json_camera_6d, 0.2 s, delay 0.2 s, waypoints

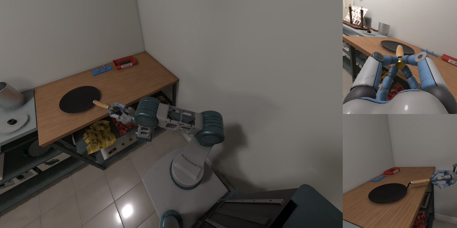R -370 -28 772, -91 -34 24, 36 -36 86, 19, tips 0 -18 156, 19 0 157, 0 19 156, -19 0 156. Base. Camera 662, 0 -59 -81
{"arm": {"position": [-0.370, -0.028, 0.772], "rotation": [0.207, -0.868, -0.452, 0.363, -0.361, 0.859], "gripper": 0.019, "thumb": [0.000, -0.018, 0.156], "index": [0.019, 0.000, 0.157], "middle": [0.000, 0.019, 0.156], "ring": [-0.019, 0.000, 0.156]}, "base": [0.000, 0.000, 0.000]}

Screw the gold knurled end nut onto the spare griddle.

{"arm": {"position": [-0.372, -0.028, 0.772], "rotation": [0.200, -0.872, -0.446, 0.367, -0.355, 0.860], "gripper": 0.004, "thumb": [0.000, -0.007, 0.151], "index": [-0.003, 0.001, 0.144], "middle": [0.000, -0.002, 0.145], "ring": [0.001, 0.001, 0.145]}, "base": [0.000, 0.000, 0.000]}
